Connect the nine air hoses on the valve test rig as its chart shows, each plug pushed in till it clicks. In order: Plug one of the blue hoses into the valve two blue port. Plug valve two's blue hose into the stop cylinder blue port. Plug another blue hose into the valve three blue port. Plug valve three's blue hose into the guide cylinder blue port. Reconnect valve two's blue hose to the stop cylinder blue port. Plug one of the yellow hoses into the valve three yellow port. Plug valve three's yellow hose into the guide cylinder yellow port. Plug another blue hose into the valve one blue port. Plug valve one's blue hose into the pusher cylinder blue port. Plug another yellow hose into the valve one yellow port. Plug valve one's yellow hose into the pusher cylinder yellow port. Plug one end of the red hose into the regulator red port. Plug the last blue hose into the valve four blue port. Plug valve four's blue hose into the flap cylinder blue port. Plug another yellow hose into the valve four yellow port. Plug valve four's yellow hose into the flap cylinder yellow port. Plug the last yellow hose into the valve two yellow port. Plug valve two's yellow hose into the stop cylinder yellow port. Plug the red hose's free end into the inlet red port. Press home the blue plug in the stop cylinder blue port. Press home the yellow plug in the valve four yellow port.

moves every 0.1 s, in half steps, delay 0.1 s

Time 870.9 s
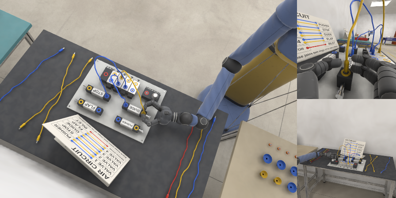C571 R516793330402508518518500598021t500478659i515521660m485521660e660774405

Ri500495500m500495500
Rt500503500i500495500m500495500
Rt500503500i500495500m500495500
Rt500503500i500495500m500499500
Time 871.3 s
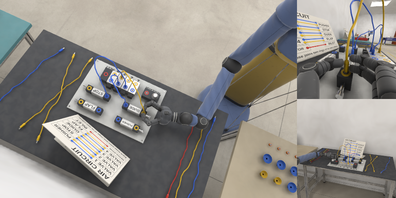C571 R515793331402509518518500598011t500482659i515515660m485516661e660774405

Rt500498499i500495500
Rt500498499i500495500
Ri500495500m500500499
Ri500495500
